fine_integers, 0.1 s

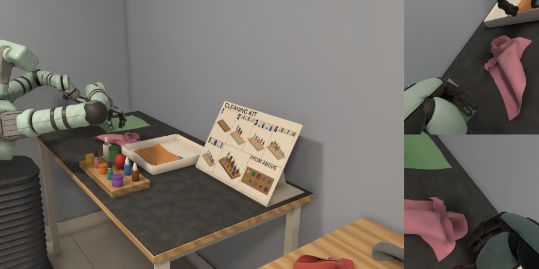R 569 -126 907, -1 -1 -100, 99 12 -1, 30, tips 13 18 104, 18 59 105, 4 61 105. L 513 95 907, -1 1 -100, -97 23 1, 34, tips 13 -16 105, 17 -63 106, 4 -63 105. Base. Camera -134 -1801 1461, 55 77 -32, 82 -58 0
56870,-12614,90703,-20788,-23466,220,2950,1271,1821,10414,1759,5930,10526,361,6133,10468,51321,9468,90707,19466,-24643,-122,3406,1283,-1628,10450,1728,-6323,10581,352,-6265,10530,0,0,0

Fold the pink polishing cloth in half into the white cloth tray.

57888,-12171,89537,-21007,-23363,185,2752,1271,1721,10414,1859,5930,10526,360,6122,10472,52069,8492,89547,18590,-25304,-132,2917,1283,-1728,10450,1728,-6023,10581,352,-6165,10530,0,6,0
